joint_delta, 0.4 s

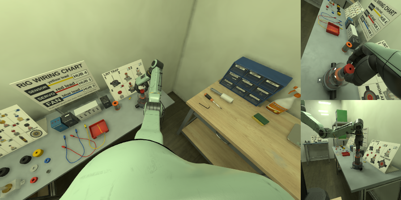R joints 25 48 59 39 -109 -88, 697 -157 199, 1 0 -100, 25 97 0, 30, tips 19 30 148, 31 79 150, 9 79 149, -13 52 67. Torso joints 745. Camera 101 -25 867, 57 -20 -80, -33 -94 0

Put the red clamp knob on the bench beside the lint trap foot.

R485585336466456300485t502519495i498489497m500491497r500500500
